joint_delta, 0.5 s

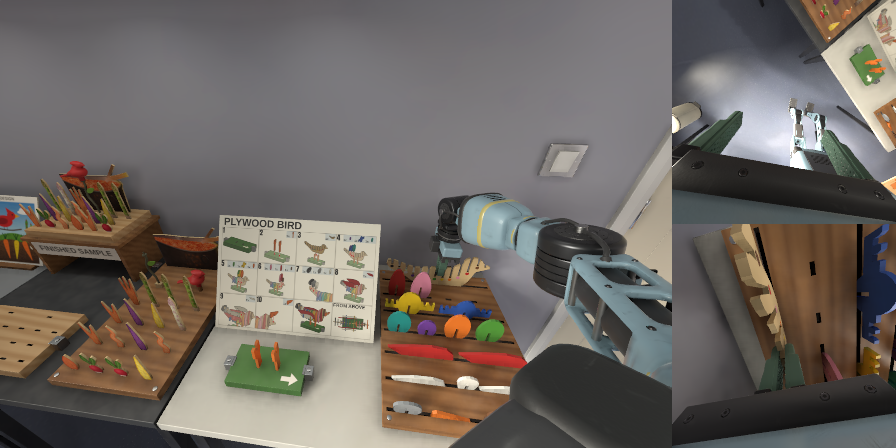R joints 91 55 -89 41 -87 75 -68, 527 -606 55, 0 0 -100, -81 58 0, 5. L joints 7 132 38 111 137 -94 41, 344 304 460, 0 0 -100, 0 -100 0, 110. Torso joints 477. Base. Head -28 32. Camera 143 -43 599, 74 -40 -53, -48 -88 0

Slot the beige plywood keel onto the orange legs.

R532522501536488532517495 B500500500
